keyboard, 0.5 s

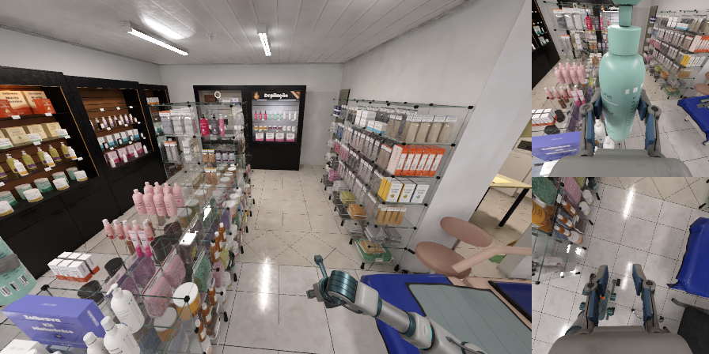R 190 676 419, -10 88 46, 97 -1 23, 40. L -491 275 227, 22 17 96, 98 0 -22, 50. Base. Head 0 25. Camera 1892, 0 42 91, 100 0 0

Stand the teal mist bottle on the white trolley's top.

L> x10 B -37 4 -0.2
